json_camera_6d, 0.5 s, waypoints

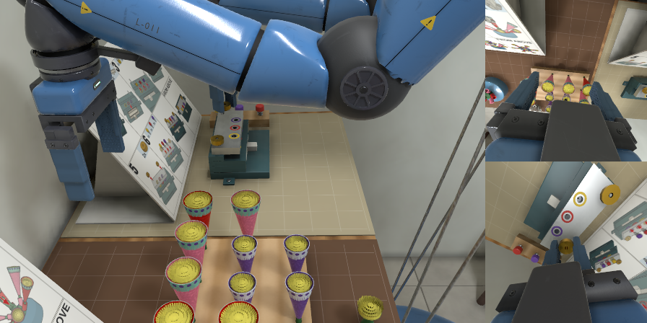R -40 -129 1008, 5 84 54, -72 41 -56, 26. L -180 4 565, 5 84 55, 12 -55 83, 94. Base. Camera 1343, -5 -84 -55
{"right": {"position": [-0.040, -0.129, 1.008], "rotation": [0.690, 0.361, -0.628, -0.722, 0.406, -0.560], "gripper": 0.026}, "left": {"position": [-0.180, 0.004, 0.565], "rotation": [-0.991, -0.023, 0.132, 0.123, -0.549, 0.826], "gripper": 0.094}, "base": [0.000, 0.000, 0.000]}

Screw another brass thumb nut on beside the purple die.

{"right": {"position": [-0.047, -0.138, 1.040], "rotation": [0.867, 0.235, -0.439, -0.495, 0.494, -0.715], "gripper": 0.000}, "left": {"position": [-0.180, 0.004, 0.565], "rotation": [-0.991, -0.023, 0.132, 0.123, -0.549, 0.827], "gripper": 0.094}, "base": [0.000, 0.000, 0.000]}
